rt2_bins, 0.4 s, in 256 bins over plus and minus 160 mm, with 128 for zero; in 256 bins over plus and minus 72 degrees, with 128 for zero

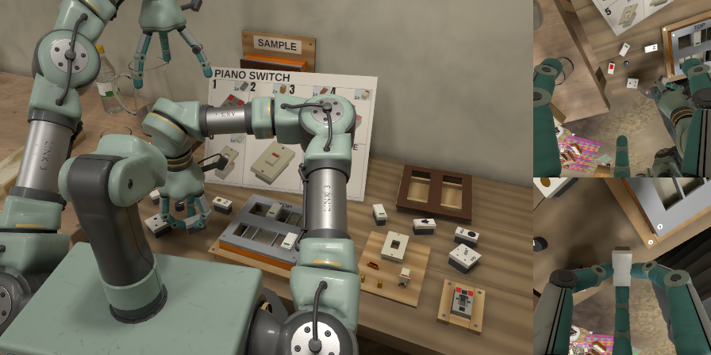R 368 97 84, 3 0 -100, -98 -21 -2, 21, tips 0 -19 146, 16 10 146, -15 9 145. L 549 170 341, 0 0 -100, 0 -100 0, 142, tips 0 82 147, 71 -41 147, -71 -41 147. Base. Camera -273 -247 707, 78 21 -59, 23 -97 -4

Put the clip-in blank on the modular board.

0 136 65 144 124 123 169 243 128 128 128 128 128 128 128 128 128 128 128 128 128 128 128 0 128 128 128 128 128 128 128 128 128 128 128 128
